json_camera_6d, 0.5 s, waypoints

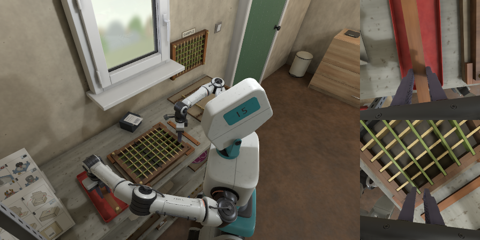R -3 118 1384, -3 72 69, 2 -69 72, 18. L -384 373 1092, -3 72 69, 71 -47 52, 29. Base. Camera 1147, 2 -72 -69
{"right": {"position": [-0.003, 0.118, 1.384], "rotation": [-1.000, -0.030, -0.005, 0.017, -0.692, 0.721], "gripper": 0.018}, "left": {"position": [-0.384, 0.373, 1.092], "rotation": [-0.707, -0.503, 0.496, 0.706, -0.475, 0.525], "gripper": 0.029}, "base": [0.000, 0.000, 0.000]}

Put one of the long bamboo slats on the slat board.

{"right": {"position": [-0.058, 0.162, 1.336], "rotation": [-0.853, 0.347, -0.390, -0.521, -0.603, 0.604], "gripper": 0.018}, "left": {"position": [-0.384, 0.373, 1.092], "rotation": [-0.707, -0.504, 0.496, 0.706, -0.476, 0.524], "gripper": 0.000}, "base": [0.000, 0.000, 0.000]}
